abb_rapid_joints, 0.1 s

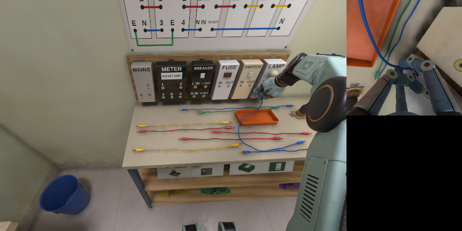R joints 29 33 65 24 50 -40, 636 -285 76, 45 1 -89, 89 0 45, 19, tips 0 28 101, 9 -9 138, -8 -9 138. Torso joints 106. Base. Camera 73 205 535, 70 -4 -71, -6 -100 0
MoveAbsJ [29.5,32.9,64.8,24.4,49.8,-39.9], vmax, fine, tool0;
g_MoveTo 19.4;
Set_thumb [0.0,28.3,100.6];
Set_index [8.8,-8.9,137.7];
Set_middle [-8.3,-9.2,137.6];
Set_torso [105.6];
Set_base [0.0,0.0,0.0];

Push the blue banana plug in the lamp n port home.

MoveAbsJ [29.1,33.7,63.2,24.1,50.0,-39.2], vmax, fine, tool0;
g_MoveTo 4.4;
Set_thumb [0.0,27.3,100.2];
Set_index [-8.3,-1.8,131.4];
Set_middle [8.6,-1.9,131.4];
Set_base [0.3,0.0,0.0];
